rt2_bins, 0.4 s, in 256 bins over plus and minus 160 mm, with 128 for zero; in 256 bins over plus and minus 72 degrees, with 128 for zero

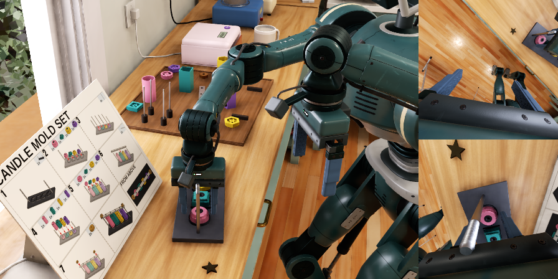R 522 99 47, -1 -1 -100, 96 -28 -1, 53. L 381 336 284, 0 0 -100, 0 -100 0, 110. Base. Camera 733 1017 786, -21 -83 -51, -97 24 0

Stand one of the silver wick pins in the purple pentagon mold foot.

0 130 86 175 128 128 129 137 128 128 128 128 128 128 0 128 128 128
